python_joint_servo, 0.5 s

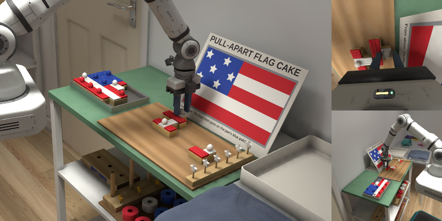R joints 4 53 94 0 33 -107, 633 -42 51, 0 0 -100, 98 22 0, 34. Torso joints 583. Base. Camera -118 -1354 803, 42 79 -45, 89 -44 5
arm.servo_j([0.072, 0.922, 1.642, -0.004, 0.580, -1.860])
arm.gripper.move(0.034)
torso.move(0.583)
base.move(0.000, 0.000, 0.000)

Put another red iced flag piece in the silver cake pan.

arm.servo_j([0.071, 0.922, 1.644, -0.004, 0.579, -1.868])
arm.gripper.move(0.000)
